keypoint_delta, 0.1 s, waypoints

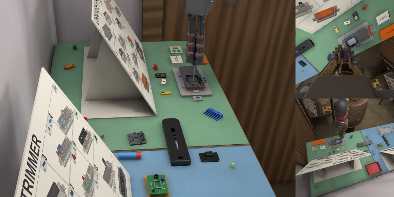R 140 498 1012, 1 100 0, 37 0 93, 14. Base. Camera 1418, 1 53 85, 100 -2 0

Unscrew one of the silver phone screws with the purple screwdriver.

R499501500490499522510499478 B500500500
